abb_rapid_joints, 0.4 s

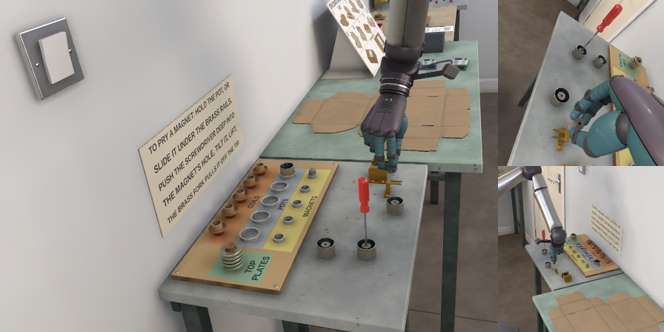R joints 7 65 -36 94 -108 -75 18, 449 -140 66, -1 0 -100, 17 99 0, 8, tips 15 36 123, 23 58 125, 6 59 125, -10 42 56, -22 42 51. Torso joints 787. Base. Camera 242 772 554, 46 -77 -44, -88 -44 -15
MoveAbsJ [7.1,64.7,-36.1,94.2,-108.2,-75.2,18.4], vmax, fine, tool0;
g_MoveTo 8.1;
Set_thumb [14.6,35.5,123.3];
Set_index [23.4,58.1,125.2];
Set_middle [5.6,59.1,124.6];
Set_ring [-10.4,42.4,56.1];
Set_little [-21.9,41.9,51.1];
Set_torso [787.1];
Set_base [0.0,0.0,0.0];

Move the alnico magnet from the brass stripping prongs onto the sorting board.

MoveAbsJ [5.6,63.9,-34.5,94.5,-96.6,-68.1,32.8], vmax, fine, tool0;
g_MoveTo 0.0;
Set_thumb [16.4,47.6,120.3];
Set_index [22.4,51.1,123.2];
Set_middle [5.6,53.2,122.7];
Set_ring [-10.6,42.2,56.1];
Set_little [-21.4,41.4,51.6];
Set_base [0.2,-0.1,0.0];
